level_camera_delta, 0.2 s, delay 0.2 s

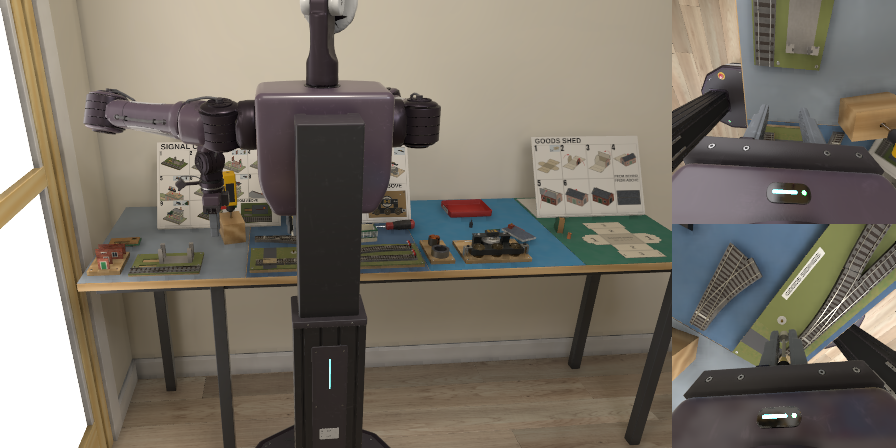R -119 703 1573, 1 100 0, 78 -1 -63, 13. L -345 678 1519, 1 100 -1, -9 1 100, 43. Base. Camera 792, 1 40 92, 100 -1 0

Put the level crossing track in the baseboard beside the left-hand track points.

R499539499500500501487 L450500507500500501500 B500500500
